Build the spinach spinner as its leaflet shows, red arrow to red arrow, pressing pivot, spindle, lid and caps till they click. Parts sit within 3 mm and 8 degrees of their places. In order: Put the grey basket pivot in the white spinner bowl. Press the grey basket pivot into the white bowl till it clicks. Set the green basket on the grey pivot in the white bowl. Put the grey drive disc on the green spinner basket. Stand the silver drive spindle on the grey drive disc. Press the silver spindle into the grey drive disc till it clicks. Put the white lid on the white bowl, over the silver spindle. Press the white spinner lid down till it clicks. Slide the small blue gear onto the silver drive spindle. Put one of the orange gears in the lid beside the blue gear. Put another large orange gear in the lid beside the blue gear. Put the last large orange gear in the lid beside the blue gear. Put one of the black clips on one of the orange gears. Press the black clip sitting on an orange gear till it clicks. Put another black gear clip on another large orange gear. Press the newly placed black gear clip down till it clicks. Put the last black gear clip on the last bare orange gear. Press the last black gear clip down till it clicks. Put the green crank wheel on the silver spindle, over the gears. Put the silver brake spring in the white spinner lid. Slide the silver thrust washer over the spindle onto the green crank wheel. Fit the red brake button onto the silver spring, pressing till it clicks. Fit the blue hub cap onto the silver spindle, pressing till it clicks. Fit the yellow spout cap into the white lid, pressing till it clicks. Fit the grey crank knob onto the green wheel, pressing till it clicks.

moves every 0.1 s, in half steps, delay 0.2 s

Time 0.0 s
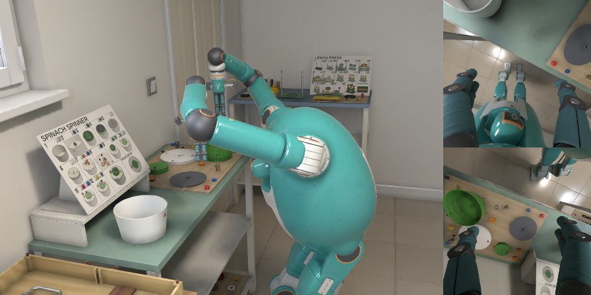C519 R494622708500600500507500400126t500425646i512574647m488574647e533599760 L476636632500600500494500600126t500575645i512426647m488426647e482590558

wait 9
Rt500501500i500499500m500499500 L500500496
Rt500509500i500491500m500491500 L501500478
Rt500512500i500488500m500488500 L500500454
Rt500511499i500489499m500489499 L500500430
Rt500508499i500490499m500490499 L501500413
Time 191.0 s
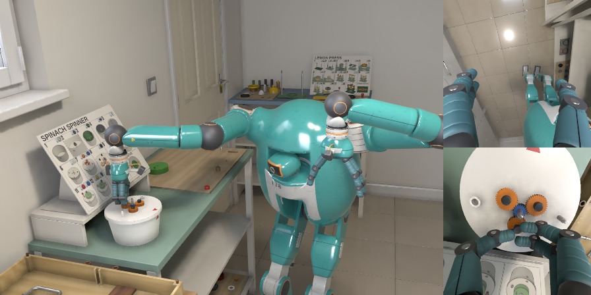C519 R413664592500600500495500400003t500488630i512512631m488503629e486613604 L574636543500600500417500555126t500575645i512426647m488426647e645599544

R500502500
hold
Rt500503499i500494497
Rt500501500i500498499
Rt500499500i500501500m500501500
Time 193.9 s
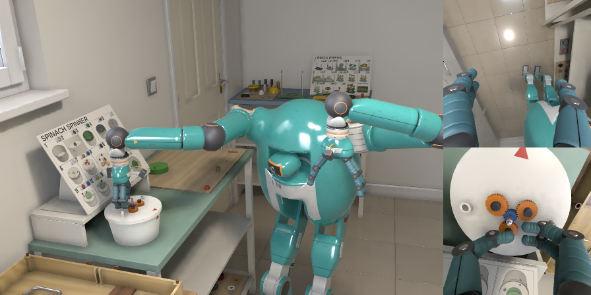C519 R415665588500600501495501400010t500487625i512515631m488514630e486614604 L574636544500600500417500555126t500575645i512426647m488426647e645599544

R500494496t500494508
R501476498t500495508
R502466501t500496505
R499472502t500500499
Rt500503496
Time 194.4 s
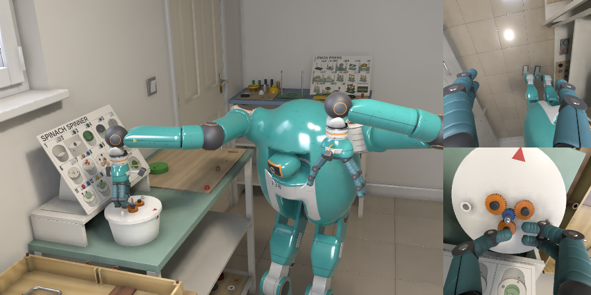C519 R415663588500600501495501400014t500484631i512515631m488514630e486613604 L574636543500600500417500555126t500575645i512426647m488426647e645599544

R500500500
hold
R501498503t500496499i500504500m500505500
R497488521t500488499i500513500m500513500
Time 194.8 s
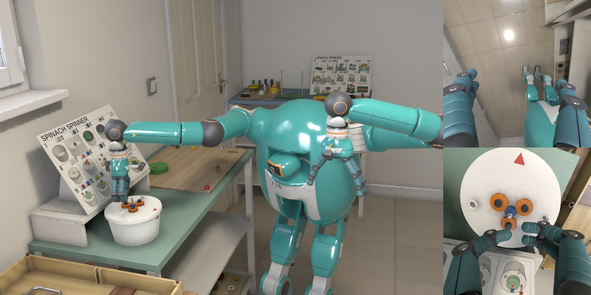C519 R415659588500600500495500400014t500484630i512515631m488514630e486611604 L574636544500600500417500555126t500575645i512426647m488426647e645599544

R494476543500496500500t500482502i500520505m500521505
R492470568500494500500t500482509i500525516m500525516
R495470587500494500500t500473516i500527515m500527515
R499470598502494501500t500472513i500525509m500525509e498472505
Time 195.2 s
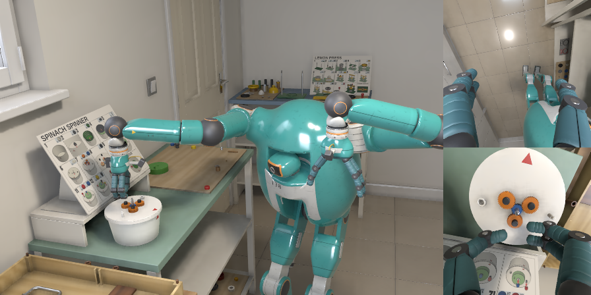C519 R414657591500600500495500400028t500477629i512522631m488522631e486609604 L574636543500600500417500555126t500575645i512426647m488426647e645599544

R503472602503494499500i500516502m500516502
R509476604503492499500t500490501
R511480605502492501500
R515482605503494499500
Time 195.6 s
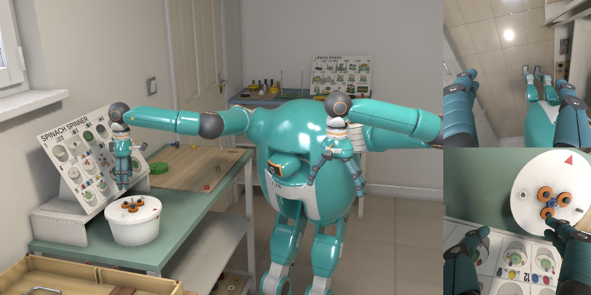C519 R413650610500600500500500400093t500445646i512554647m488554647e486604606 L574636543500600500417500555126t500575645i512426647m488426647e645599544

R518486604503494499500i500501500m500501500
R520492605501492498500
R521496605503492499500e479476517
R524500604503494499500
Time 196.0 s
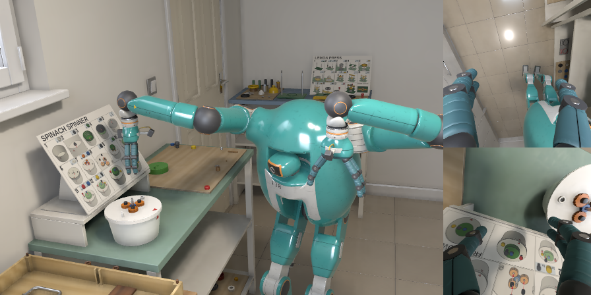C519 R416645633500600500505500400103t500439646i512559647m488559647e483600608 L574636543500600500417500555126t500575645i512426647m488426647e645599544

R524504604503494499500
R522510604503494499500
R520516605503492499500
R516522603501492498500
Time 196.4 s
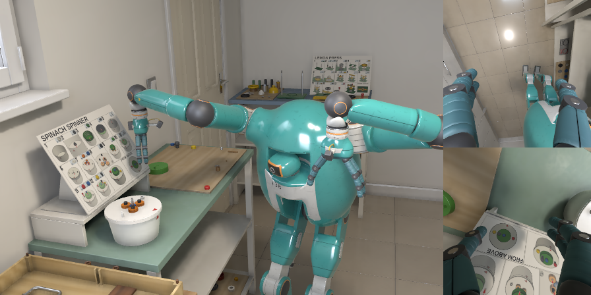C519 R421645656500600500511500401104t500439646i512560647m488560647e478595612 L574636543500600500417500555126t500575645i512426647m488426647e645599544

R512526601501494498500
R508532602502494501500e444490552
R504536600502492501500
R500540598503492499500
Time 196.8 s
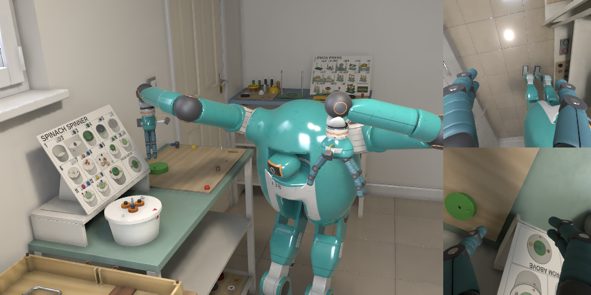C519 R425649681501600499517499401104t500439646i512560647m488560647e466592621 L574636543500600500417500555126t500575645i512426647m488426647e645599544

R495544596503494499500
R490550594500494500500
R484552591500494500500
R481554583502494501500
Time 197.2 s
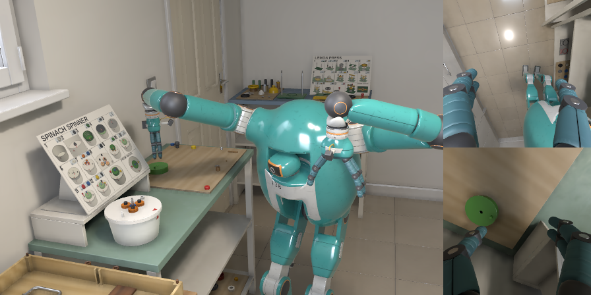C519 R425657700500600500522500402104t500439646i512560647m488560647e453592636 L574636543500600500417500555126t500575645i512426647m488426647e645599544

R479554574502494501500
R480548557502494501500
R485538539502496501500
R492522518
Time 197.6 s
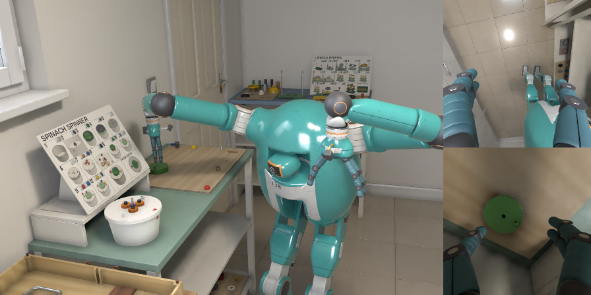C519 R420670721501600499527499404104t500439646i512560647m488560647e443596653 L574636544500600500417500555126t500575645i512426647m488426647e645599544

hold
hold
hold
R508510501
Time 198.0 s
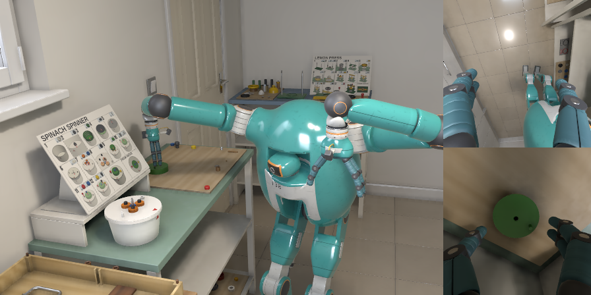C519 R418675727500600500529500404104t500439646i512560647m488560647e440599659 L574636544500600500417500555126t500575645i512426647m488426647e645599544

R514524504
R510536502
R504540502
R502536501
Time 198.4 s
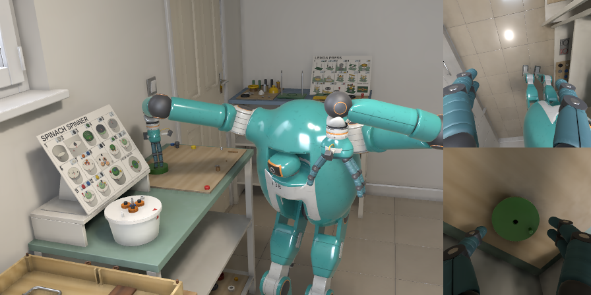C519 R420678727500600500529500404104t500439646i512560647m488560647e440599659 L574636543500600500417500555126t500575645i512426647m488426647e645599544

R500528500
R500514500
hold
R500500500
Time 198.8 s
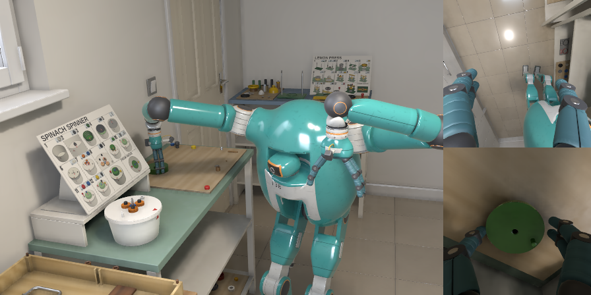C519 R420685727500600500529500404104t500439646i512560647m488560647e439602660 L574636544500600500417500555126t500575645i512426647m488426647e645599544

Rt500505500i500496500m500496500
Rt500512500i500488500m500488500
Rm500488500
Rt500498500i500501500m500501500
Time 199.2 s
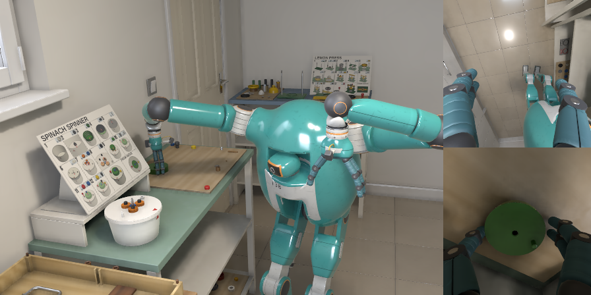C519 R420686727500600500529500404102t500440646i512559647m488559647e439602660 L574636543500600500417500555126t500575645i512426647m488426647e645599544

Rt500501501i500501501m500499501
Rt500507501i500497501m500495501
Rt500512500i500490500m500490500
hold
Rt500511500i500491500m500489500
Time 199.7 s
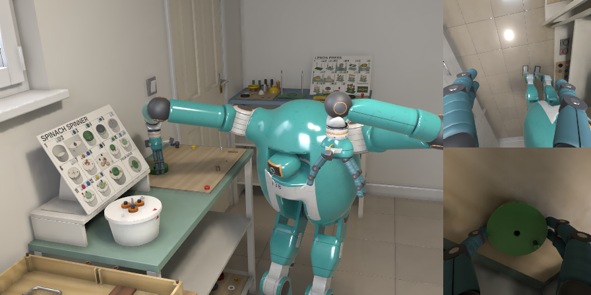C519 R420686727500600500529500404091t500445646i512553647m488554647e439602660 L574636543500600500417500555126t500575645i512426647m488426647e645599544

Rt500512500i500492500
hold
R501496498500498500500
R503484493500492500500
R507468484500484500500
R510456472500474500500
R514450463500466500500
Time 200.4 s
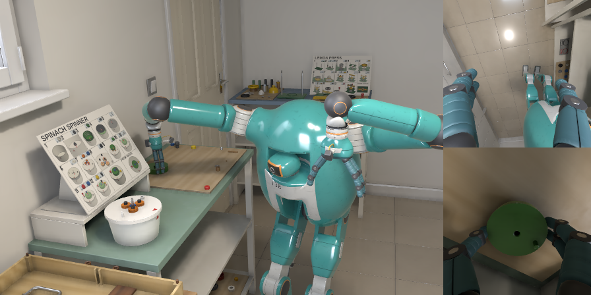C519 R420685727500600500530500405090t500446646i512552647m488553647e439601659 L574636544500600500417500555126t500575645i512426647m488426647e645599544

R517450455499464497500
R519454452499462497500
R517458451500462500500
R518458449500462500500
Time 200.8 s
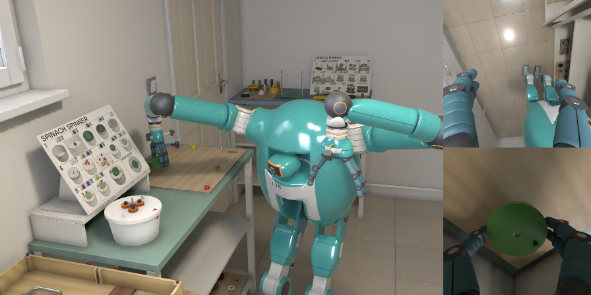C519 R423674719500600500552500415090t500446646i512552647m488553647e444595651 L574636543500600500417500555126t500575645i512426647m488426647e645599544

R518458449501462498500
R518458449499462497500
R519460447499462497500e547464462
R517462446500464500500
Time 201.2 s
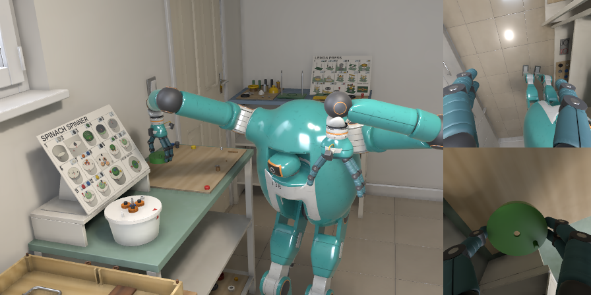C519 R427665708500600501575501434090t500446646i512552647m488553647e452589640 L574636543500600500417500555126t500575645i512426647m488426647e645599544

R515462446500464500500
R516462444498462499500
R516462444499462497500
R516464444501462498500
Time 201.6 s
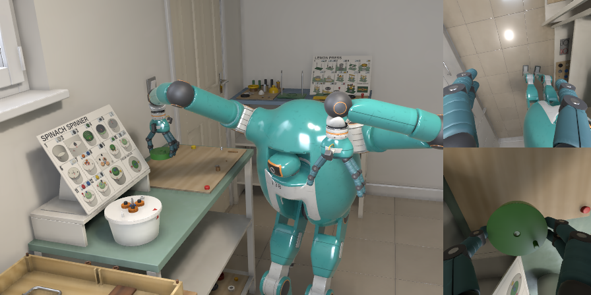C519 R431657698499600500589501454090t500446646i512552647m488553647e463582631 L574636544500600500417500555126t500575645i512426647m488426647e645599544

R514466443500462500500
R512466442498462499500
R511468439498462499500
R509470439500462500500
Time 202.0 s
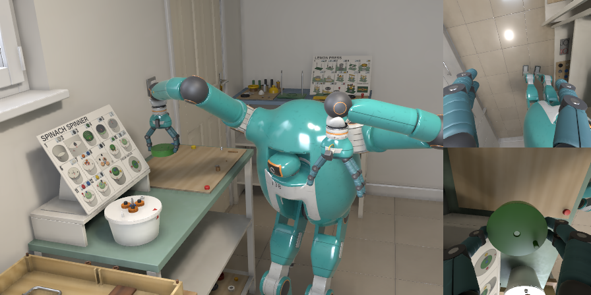C519 R435648684500600500599500486090t500446646i512552647m488553647e476577623 L574636543500600500417500555126t500575645i512426647m488426647e645599544

R509472439500464500500
R508472436498464499500
R507476435499462497500
R503480434500462500500
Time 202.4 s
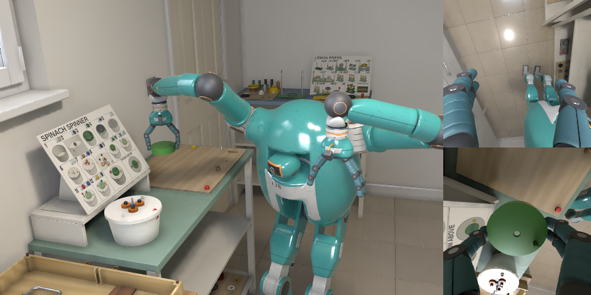C519 R438641670500600500599500514090t500446646i512552647m488553647e489575618 L574636543500600500417500555126t500575645i512426647m488426647e645599544

R498486434500462500500e543494492
R495490432498462499500
R490496432498462499500
R485502434500462500500
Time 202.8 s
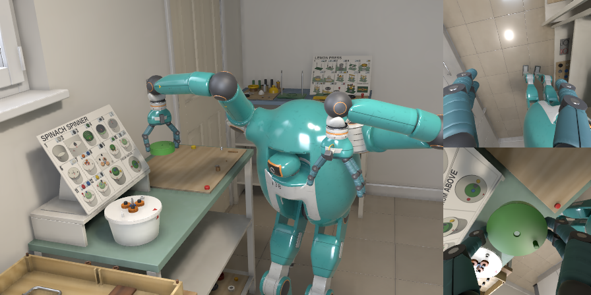C519 R439637656500600500591500542090t500446646i512552647m488553647e500574615 L574636543500600500417500555126t500575645i512426647m488426647e645599544

R480510437500462500500
R475516437498464499500
R472520440497464501500
R471522441499462502500
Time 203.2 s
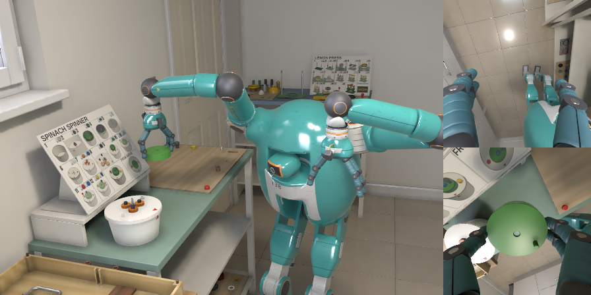C519 R436637642500600501575499566090t500446646i512552647m488553647e504575613 L574636543500600500417500555126t500575645i512426647m488426647e645599544

R471524441500462500500
R473524442500462500500
R474522440499462502500
R475520439499464502500
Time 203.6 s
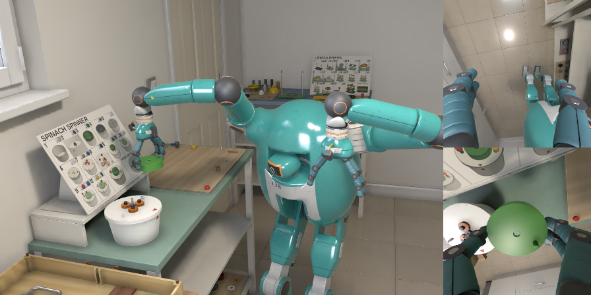C519 R430642628501600501553499585090t500446646i512552647m488553647e501578611 L574636543500600500417500555126t500575645i512426647m488426647e645599544

R477516438500464500500e482506501
R480514437498462499500e485508500
R485510434497462501500e486510498
R488508433499462502500
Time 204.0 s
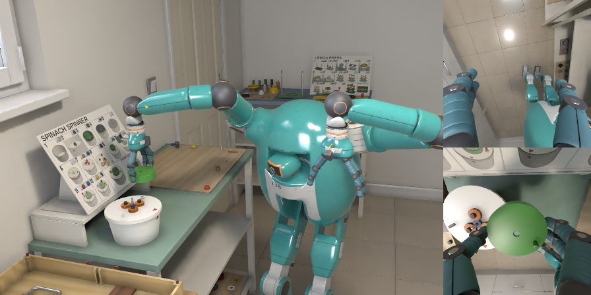C519 R424647615500600501527499596090t500446646i512552647m488553647e497581611 L574636543500600500417500555126t500575645i512426647m488426647e645599544

R492506433499462502500
R496508435500464500500
R498514440500466500500
R498514449498470499500
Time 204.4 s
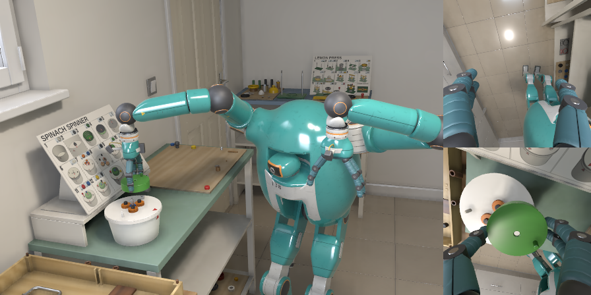C519 R422649600500600500498500600090t500446646i512552647m488553647e495584610 L574636543500600500417500555126t500575645i512426647m488426647e645600544

R499510471498482499500
hold
hold
hold
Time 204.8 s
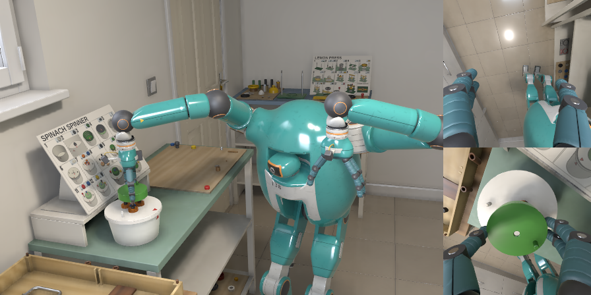C519 R421652590501600500477500597090t500446646i512552647m488553647e492587609 L574636543500600500417500555126t500575645i512426647m488426647e645600544

R496502500498500499500
R488506501497500497500
R490508502
R497508501e496510494
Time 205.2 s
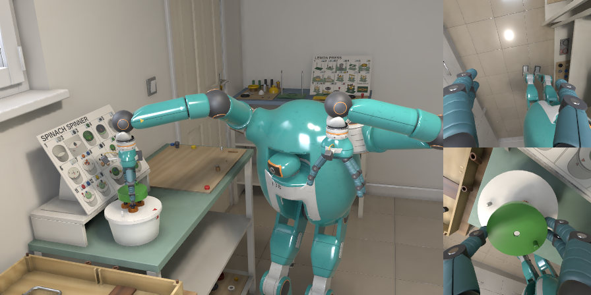C519 R421652590501600499477501597090t500446646i512552647m488553647e492587609 L574636543500600500417500555126t500575645i512426647m488426647e645600544

R500510500e503516493 Le501494503
R500514500e501518492
R500514500e499514493
R502524501
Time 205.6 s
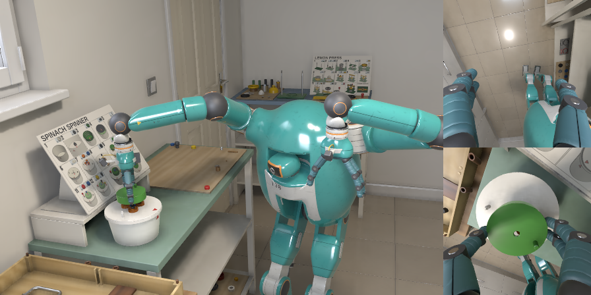C519 R420654590502600499477502597090t500446646i512552647m488553647e490590609 L574636544500600500417500555126t500575645i512426647m488426647e645599544

R500520500
R500520500
R500522500
R500520500
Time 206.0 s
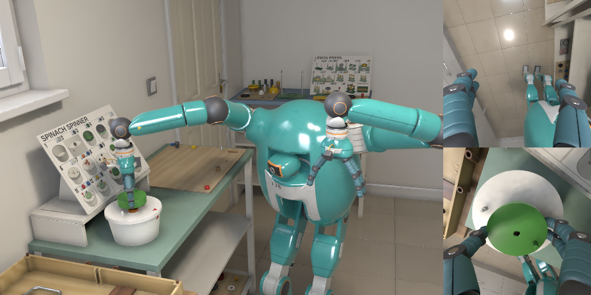C519 R420658590502600499477502597090t500446646i512552647m488553647e490592607 L574636543500600500417500555126t500575645i512426647m488426647e645599544

R500512500
hold
hold
Rt500509500i500494500m500493500
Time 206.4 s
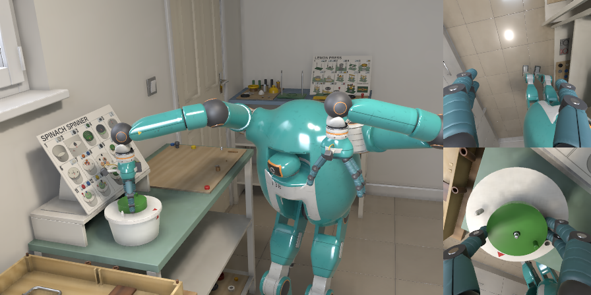C519 R420662590502600499477502597090t500446646i512552647m488553647e490594607 L574636543500600500417500555126t500575645i512426647m488426647e645599544

Rt500503500i500498500m500498500
Rt500499500i500501500m500501500
Rt500498500i500502500m500502500
Rt500497500i500503500m500503500
Rt500497500i500503500m500503500
hold
Ri500502500
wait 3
Ri500501500
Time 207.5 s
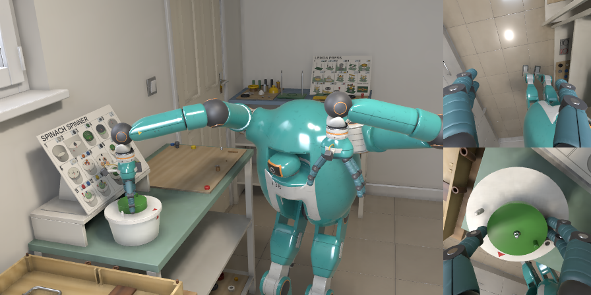C519 R420662590502600499477502597099t500441645i512556647m488557647e490594607 L574636543500600500417500555126t500575645i512426647m488426647e645599544

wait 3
R503480503500502500500
R506458511500504500500t500505500i500497500m500495500
R517452540500512500500t500513500i500489500m500488500
R532462571501522498500i500489500m500488500
R539474589501526498500t500508500i500489498m500488495
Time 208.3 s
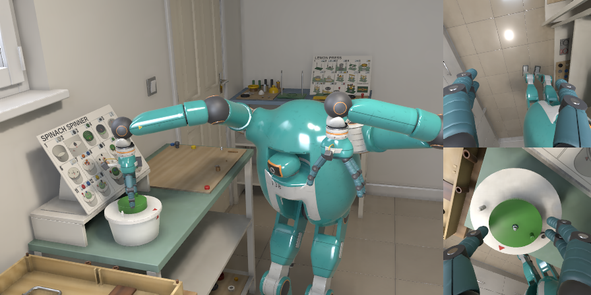C519 R421656592502600498479502598095t500444645i512556647m488554646e491592607 L574636543500600500417500555126t500575645i512426647m488426647e645599544

R541482596502528501500t500504499i500489491m500488488
R540490598502528501500t500504497i500488486m500487485e534470508
R539494600503528499500t500506494i500488487m500489489
R536498601503528499500t500508490i500489492m500489495
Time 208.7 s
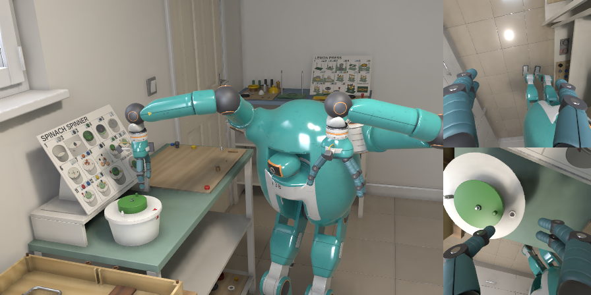C519 R429651612501600498499502600066t500455645i512539641m488537638e500585608 L574636543500600500417500555126t500575645i512426647m488426647e645599544

R534500602503528499500t500512487i500489497m500490499
R534502602501528498500t500510490i500490499m500490500
R531502603500528500500t500508495i500494500m500495500
R529506604503528499500t500505499i500495500m500496500
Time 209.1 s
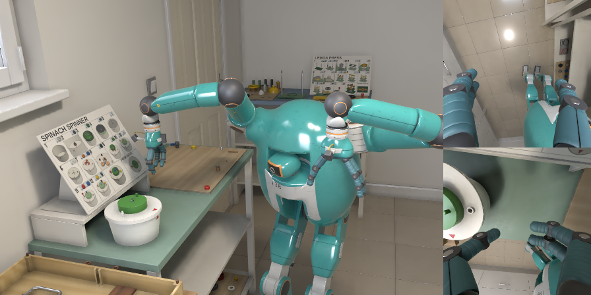C519 R437650634501600498521502598041t500467633i512525631m488523631e504579610 L574636543500600500417500555126t500575645i512426647m488426647e645599544

R527508603503526499500t500505500i500496500e473480517
R525510603503526499500t500505500e461478524
R522512604503528499500i500499500
R522516604503528499500t500504499i500498499m500498499
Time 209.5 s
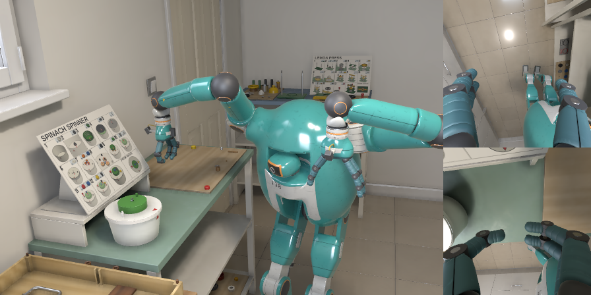C519 R443652657501600497540502591028t500474630i512519631m488519631e500575614 L574636543500600500417500555126t500575645i512426647m488426647e645599544

R522518604503528499500t500503500i500499500m500499500
R522520604503528499500t500502499i500498499m500498499
R523520602503528499500t500504499i500497499m500497499
R526522601502528501500t500501500i500500499m500500499
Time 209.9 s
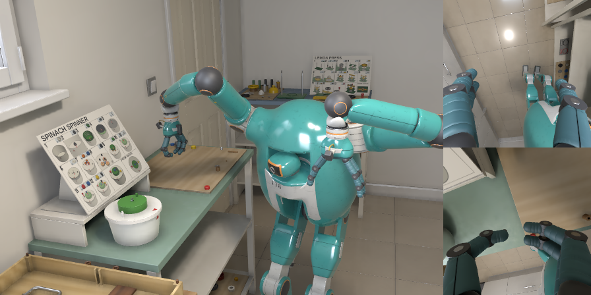C519 R447655677501600498557502582022t500478629i512517631m488517630e487571622 L574636543500600500417500555126t500575645i512426647m488426647e645599544

R528522600502528501500t500502501i500502501m500502501
R531522599503528499500i500502501m500502501
R533524600503526499500
R535524599503526499500
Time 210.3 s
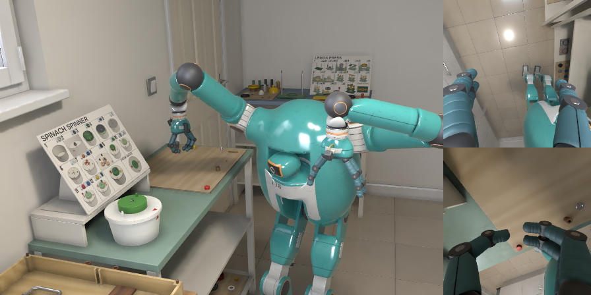C519 R453660702500600498575502566019t500481629i512517630m488517630e471569636 L574636543500600500417500555126t500575645i512426647m488426647e645599544

R539522596503528499500
R541522595503528499500
R543522595503528499500
R543522595502528501500
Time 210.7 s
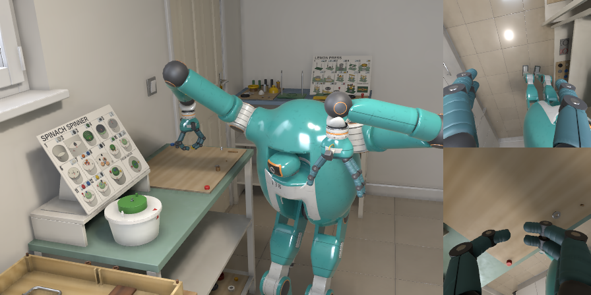C519 R461665723500600498587501549019t500481630i512517631m488517631e457569657 L574636543500600500417500555126t500575645i512426647m488426647e645599544

R544522594502528501500
R545524592503528499500
R545522592503526499500
R544522594502526501500
